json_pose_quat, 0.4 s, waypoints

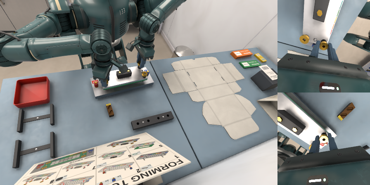R 406 -131 940, -1 2 -100, 78 -63 -2, 27. L 358 68 944, 0 0 -100, -100 3 0, 27. Base. Camera 769 -238 1440, -43 36 -83, 45 88 16
{"right": {"position": [0.406, -0.131, 0.940], "rotation": [0.011, -0.902, -0.432, -0.001], "gripper": 0.027}, "left": {"position": [0.358, 0.068, 0.944], "rotation": [0.000, -0.698, 0.716, 0.002], "gripper": 0.027}, "base": [0.000, 0.000, 0.000]}

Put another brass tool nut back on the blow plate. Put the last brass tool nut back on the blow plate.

{"right": {"position": [0.406, -0.131, 0.936], "rotation": [0.010, -0.901, -0.433, -0.002], "gripper": 0.015}, "left": {"position": [0.358, 0.068, 0.937], "rotation": [-0.001, -0.699, 0.715, 0.002], "gripper": 0.015}}
